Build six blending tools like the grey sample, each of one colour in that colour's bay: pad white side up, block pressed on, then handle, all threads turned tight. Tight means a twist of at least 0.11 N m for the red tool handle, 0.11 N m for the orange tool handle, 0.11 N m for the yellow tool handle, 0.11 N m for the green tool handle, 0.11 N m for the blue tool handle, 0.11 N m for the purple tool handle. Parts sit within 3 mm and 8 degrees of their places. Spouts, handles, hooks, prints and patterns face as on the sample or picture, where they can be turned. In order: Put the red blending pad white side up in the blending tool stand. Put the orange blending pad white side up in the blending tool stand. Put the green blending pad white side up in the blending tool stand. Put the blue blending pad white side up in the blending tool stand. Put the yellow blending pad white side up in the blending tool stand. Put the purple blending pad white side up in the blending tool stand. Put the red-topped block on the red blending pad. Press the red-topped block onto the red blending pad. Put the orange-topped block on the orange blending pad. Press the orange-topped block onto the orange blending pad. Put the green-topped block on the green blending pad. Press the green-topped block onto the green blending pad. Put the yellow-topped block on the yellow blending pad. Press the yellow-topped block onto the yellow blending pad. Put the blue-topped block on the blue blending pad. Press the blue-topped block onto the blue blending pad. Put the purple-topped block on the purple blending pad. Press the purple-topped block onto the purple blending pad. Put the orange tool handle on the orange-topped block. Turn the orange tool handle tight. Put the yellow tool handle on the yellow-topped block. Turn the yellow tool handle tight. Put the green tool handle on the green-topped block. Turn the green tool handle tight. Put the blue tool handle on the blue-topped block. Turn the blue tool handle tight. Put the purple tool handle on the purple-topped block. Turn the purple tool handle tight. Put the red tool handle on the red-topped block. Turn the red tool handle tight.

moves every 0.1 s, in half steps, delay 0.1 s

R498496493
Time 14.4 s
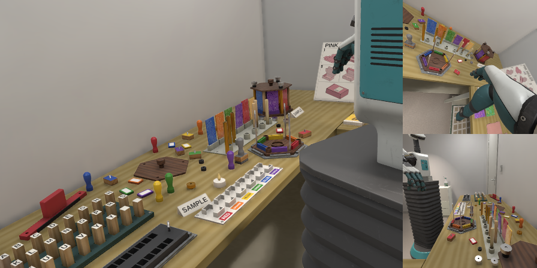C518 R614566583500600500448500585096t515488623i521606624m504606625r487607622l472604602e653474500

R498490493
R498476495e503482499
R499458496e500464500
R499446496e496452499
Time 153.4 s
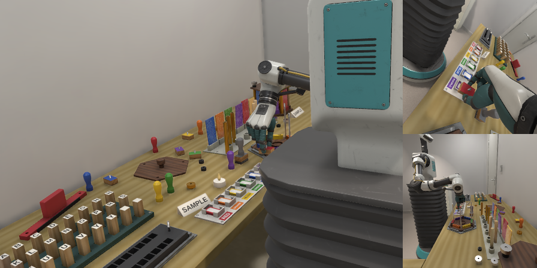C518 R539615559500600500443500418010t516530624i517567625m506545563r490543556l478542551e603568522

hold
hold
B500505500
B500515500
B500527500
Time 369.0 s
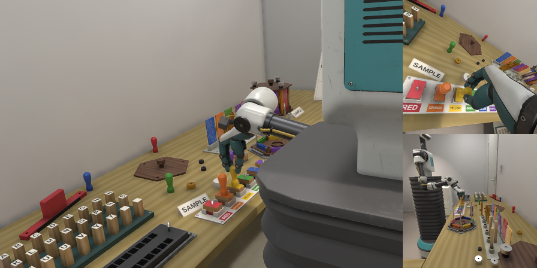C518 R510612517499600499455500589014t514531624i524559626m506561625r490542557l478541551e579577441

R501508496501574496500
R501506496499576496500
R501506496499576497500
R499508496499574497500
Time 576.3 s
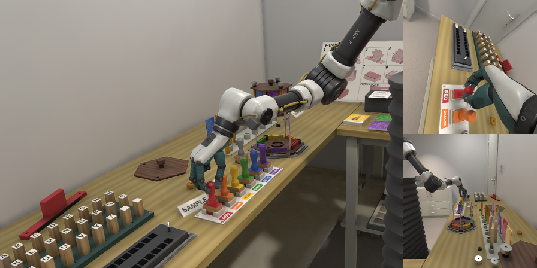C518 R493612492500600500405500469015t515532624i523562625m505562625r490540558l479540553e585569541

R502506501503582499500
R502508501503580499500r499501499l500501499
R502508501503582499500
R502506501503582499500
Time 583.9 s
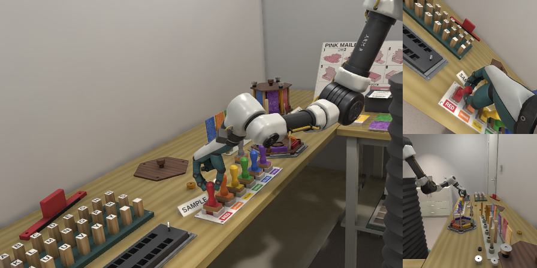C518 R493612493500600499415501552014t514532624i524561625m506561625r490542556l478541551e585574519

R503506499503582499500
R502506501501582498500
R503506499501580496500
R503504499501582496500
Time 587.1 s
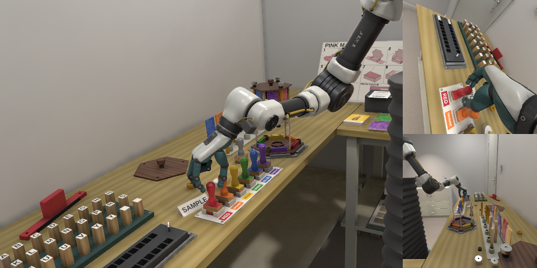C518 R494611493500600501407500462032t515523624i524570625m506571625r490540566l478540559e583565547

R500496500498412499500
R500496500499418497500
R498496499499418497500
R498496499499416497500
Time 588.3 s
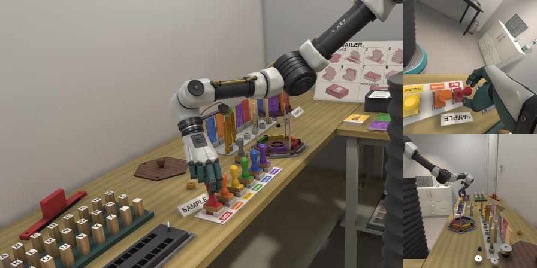C518 R493611492500600500531500405032t515523624i524570625m506571625r490540566l479540559e559553533

hold
Rt500503500i500496500m500496500
R503496499500502500500
R502496501499504502500m500496500
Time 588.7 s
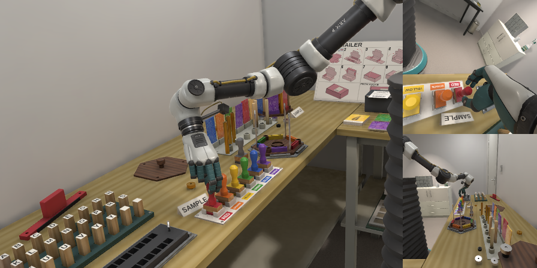C518 R493611492500600500531500405027t515525624i524568625m506568625r490540566l479540559e559553533

R504496501499504502500t500503500i500496500m500496500
R504496501500514500500m500496500
R502496501502542501500i500496500m500496500
R502498501502566501500t500503500i500496500m500496500
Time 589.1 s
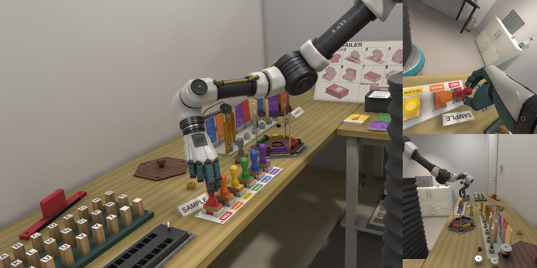C518 R493611493500600500523500403021t515528624i524564625m506564625r490540566l479540559e560553535

R504498499500578500500i500496500m500495500
R504498499500580500500t500503500i500496500m500501500
R504500499499582502500i499499500m500498499
R503502499499580502500t502513496i498496498m500494497r500500497l500500498
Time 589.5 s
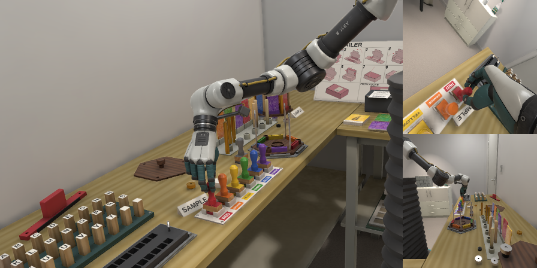C518 R493612493500600501461501408018t514529624i524561625m506563625r490540566l479540559e572555551

R503504497500580500500t503522492i498491496m499488495
R501504498500580500500t503523492i498489496m499488495r500500497l501500497
R501504498500582500500t503522492i498488496m499487495r500500497
R503504499500582500500r500500497l501501498
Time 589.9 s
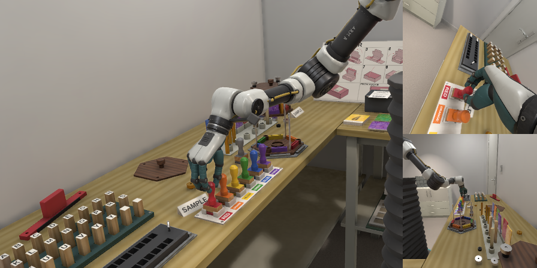C518 R493612493500600500421500439014t515531623i524561625m505561625r490540563l479540557e579561551

R502504501502580501500i498488496m500488495r500500497l500500498
R502506501503580499500r500500497l500500498
R501506498503582499500
R503506499503582499500t502522492r500501497l500501498
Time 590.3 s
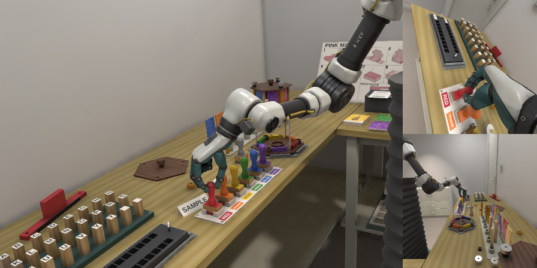C518 R493612493500600499400500492014t515531623i524561625m506561625r490540560l479540554e586570539

R502508501503582499500
R502508501501582498500
R503508499501582496500r499501499l500501498
R502508501501582496500
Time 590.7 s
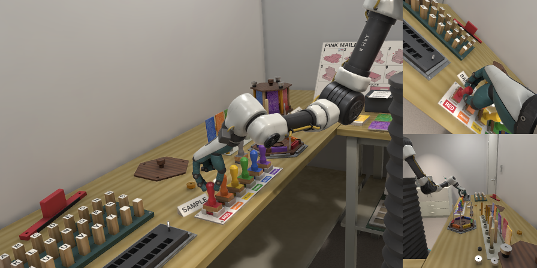C518 R493612492499600499416500554014t515531623i524560625m506561625r490541557l478541552e585574518

R504508499501582496500
R504506499503582497500m500489495r500502499
R504506499503580497500
R504506499501582496500
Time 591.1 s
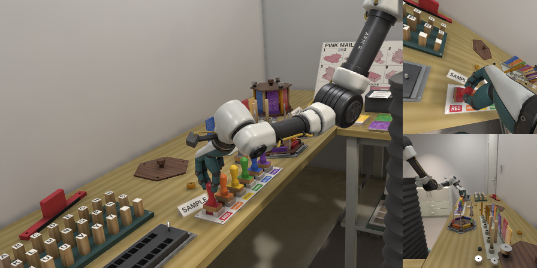C518 R493612493499600500460500592014t514531623i524560625m506560625r490543556l478542551e577569503

R504506499499582496500
R504506499501580496500
R504504499501582498500
R504504499501582498500
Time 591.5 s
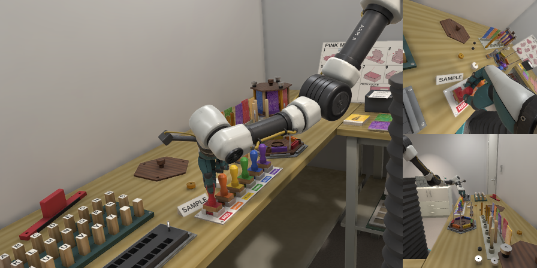C518 R493612493499600500510500600014t514531623i523560625m506561625r490543556l478542551e568562496

R504504499499580497500
R504504499499572496500
R505504498499544497500
R507502498
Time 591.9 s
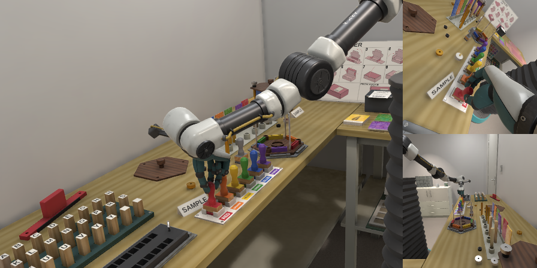C518 R493612493499600500559500581014t513531623i523560625m506561625r490543556l478542551e555546488

hold
hold
R505498498499500497500t503515496i499493498m500492497
R505496498499498497500t501504499i500498499m500498499
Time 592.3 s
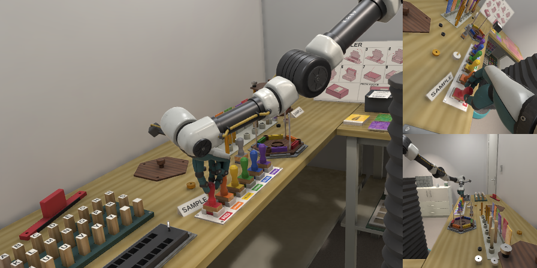C518 R493612493499600500561501579015t513531623i524560625m506561625r490543556l478542551e554544488

R504496499499474497500t500498500i500501500m500501500
R506496500501448498500t500497500i500504500m500503500
R509496499501434498500t500494500i500508500m500508500r500499501l500500501
R507496498499418497500t501493500i500509500m500509500r500497503l500499503
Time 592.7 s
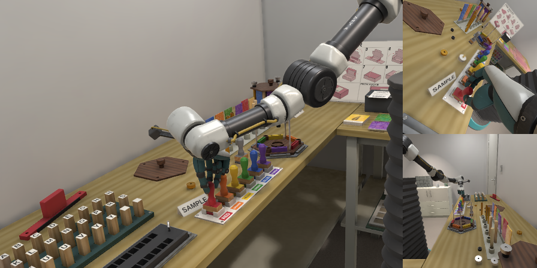C518 R493612493500600500535500594022t513527624i524564625m506565625r490543556l478542551e561554491

R505496498499398497500t501496500m500506500r500497504l501497504
R505496498500390500500i500502500m500502500r500499506l500499504
R504496499499386502500t501500501r500500504l500499502
R504496499499386502500m500499500r500499503l500500502
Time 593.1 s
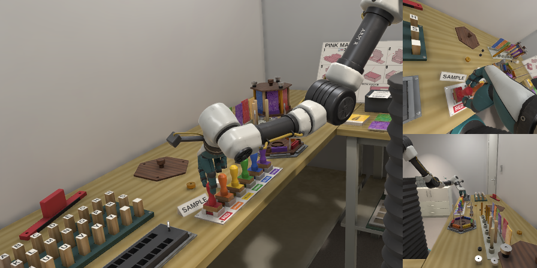C518 R493612492501600499460501592032t514523624i524570625m506571625r490540562l478540555e577569503

R502496501500386500500r500500502
R502496501500386500500r500500502l501500502
R503496499500388500500r500500502
R503496499500386500500r500500502l500500502
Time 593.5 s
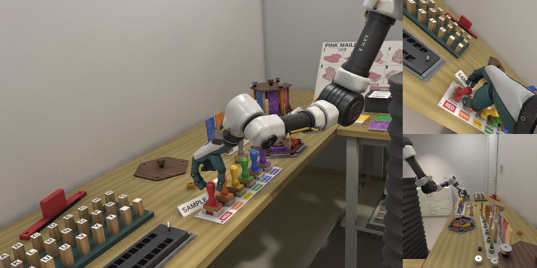C518 R493612493501600501409500542032t515523624i524570625m506570625r490540564l479539557e585574518

R501496498498386499500l500500502
R501496498498390499500
R501496498498398499500
R501496498496404499500
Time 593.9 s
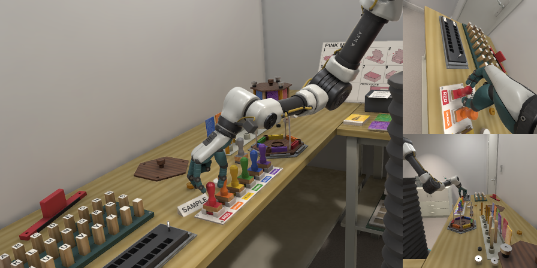C518 R494612493500600502410501456032t515523624i524570625m506570625r490540566l478539559e583565546

R501496498496412499500
R498496499498418499500
R498496499499420497500
R498494499499418497500
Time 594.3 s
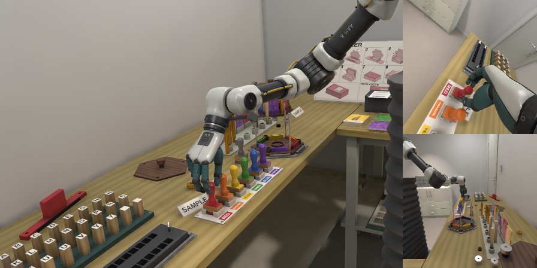C518 R494612493500600501453501412032t515523624i524570625m506570625r490540566l478539559e574556552

R500494500498414499500
R501494498498410499500
R501494498500406500500
R501494496500426500500
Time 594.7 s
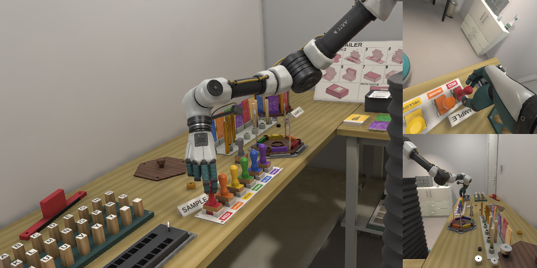C518 R493612493499600500507500400032t515523624i524570625m506570625r490540566l478539559e565554544

R504494495501462498500
R504496499501490498500
hold
Rt500502500
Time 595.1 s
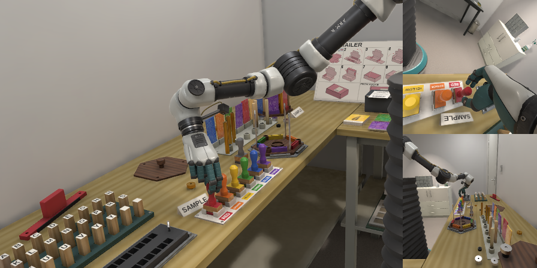C518 R493611492500600500532500405032t515523624i524570625m506570625r490540566l478539559e559553533

Rt500506500i500496501m500496501
R503496499500504500500
Rt500505500i500495500m500495500
R503496499500504500500t500505500i500493500m500494500
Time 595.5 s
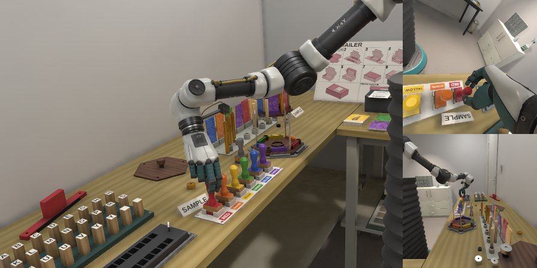C518 R493611493500600500530500405022t515529625i524566626m506566626r490540566l478539559e559553534

R503496499500524500500i500493500m500494500
R502498501502554501500t500502500i500494500m500494500
R504500501502574501500t501506498m500497498
R504500501499580502500t502517495i498494497m500494496r500501498l501500498
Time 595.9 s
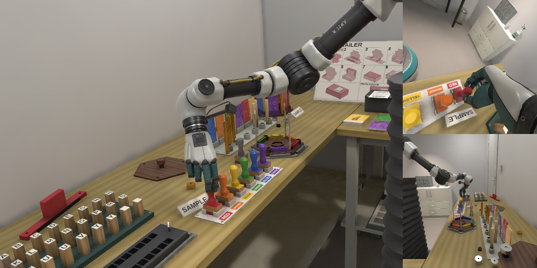C518 R493611493500600501498501400017t514529625i525560626m506562626r490540566l478539559e565554544

R504502499499582502500t503526491i497490496m499490495r500500497
R503502499500582500500t504526490i497488495m499488495r500500497l501500497
R503504499500580500500i498487495r500500497
R501504498499580502500r500500497l500500498
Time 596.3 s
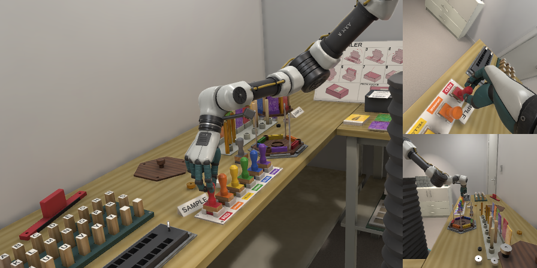C518 R494612493501600500443501418014t515532624i524561626m505562625r490540563l479539556e575557552

R501504498502580501500r500500497l500500498
R503506499502582501500r500500497l500500498
R500506500502582501500
R500506500502582501500r500501497l500501498
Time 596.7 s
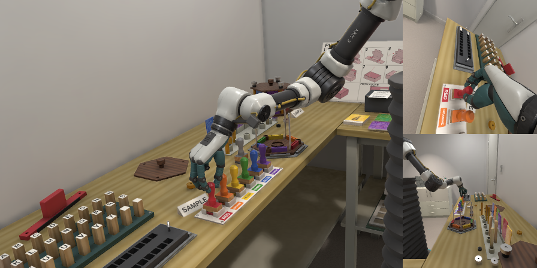C518 R494612493500600500407500462014t515532624i524561625m505562625r490540559l479540554e584566545

R500506500503582499500
R502508501503582499500
R502508501503582499500r499501499l500501499
R502508501503582499500
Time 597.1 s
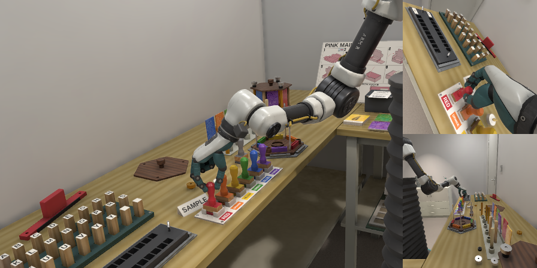C518 R493612492500600499402500520014t515532624i524561625m505562625r490541557l478541552e587573529

R502506501503580499500
R502506501501580498500r500501499l500501499
R502508501501582496500
R502506501503582497500
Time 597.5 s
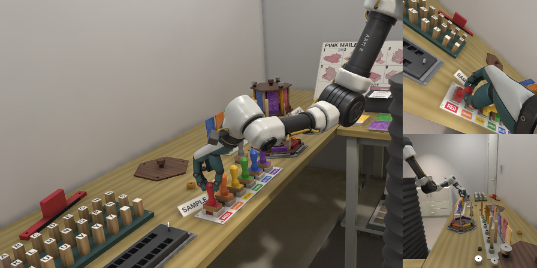C518 R493612493499600499429501570014t515532624i524560625m505561625r490542556l478542551e583573512

R504506499503582497500
R504506499501582498500
R504506499501582498500
R504504499501580496500
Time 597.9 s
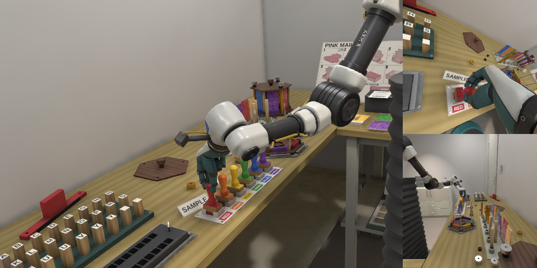C518 R493612492499600499480501598014t514532624i524560625m505561625r490542556l478542551e573566500

R504504499501580496500
R504504501501580496500
R504504499501582498500
R504504499501580498500
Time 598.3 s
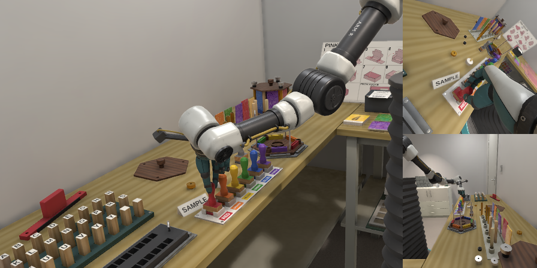C518 R493612493499600500537501593014t514532624i524560625m505562625r490542556l478542551e560553491

R506502500499560497500
R506502500499530497500
hold
hold
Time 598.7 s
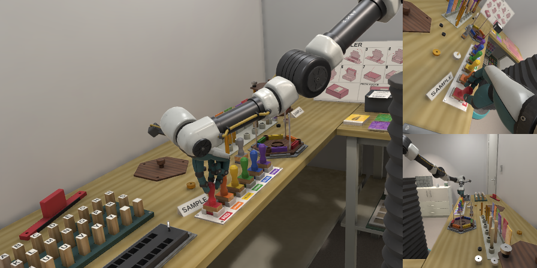C518 R493612493499600500561500579014t514532624i524560625m505562625r490542556l478542551e554543488

Rt505523492r500501500
R506498500501502498500t502512497i499494498m500495498
R506496500501498498500t499500500i500501500m500501500r500499500
R504496499499474497500t500498500i500503500m500502500r500499500
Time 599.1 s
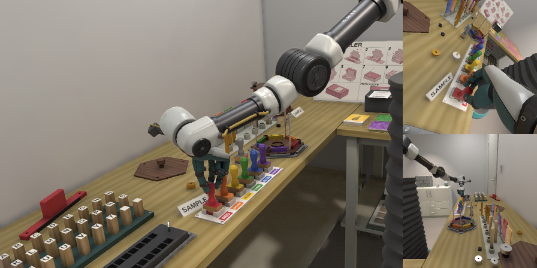C518 R493612493500600500561500579016t514531624i525561625m505562625r490543556l478542551e554543488

R506496500498446499500t500496500i500504500m500504500
R509496499500430500500t501492500i500508500m500508500r500499502l500499502
R507496498501414498500m501508500r500499504l500499503
R505496498501396498500t501496500i499505500m501504500l501498506
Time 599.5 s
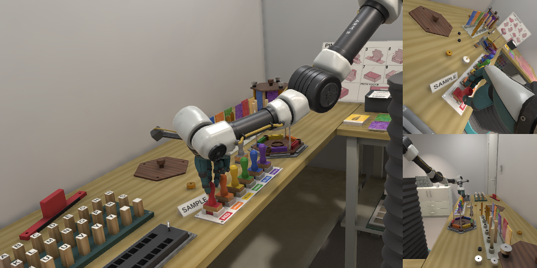C518 R493612493500600500519500598030t514524624i525569625m506570625r490541558l478541553e565558493

R504496499500386500500r500499506l501499503
R504496499500386500500l501498503
R502496501500386500500r500500504l501499503
R502496501499386502500r500500502
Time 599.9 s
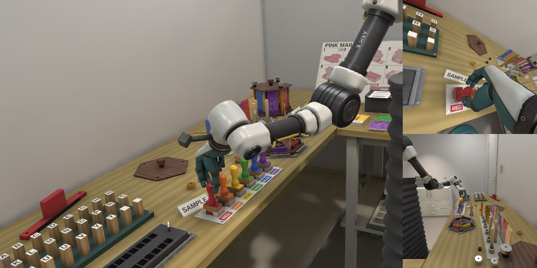C518 R493612493501600500449501586033t515523624i524570625m506571625r490540564l479539557e577569504

R503496499499386502500r500500502l500500502
R503496499500386500500
R503496499500388500500l500500501
R503496499498386499500
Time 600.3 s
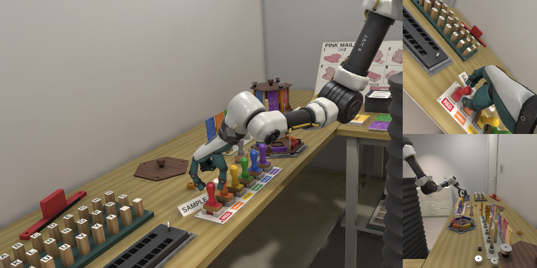C518 R493612493500600501401500511033t515523624i524570625m506571625r490540566l479539559e587572531

R501496498498390499500
R501496498498398499500
R501496498496406499500
R501496498496412499500
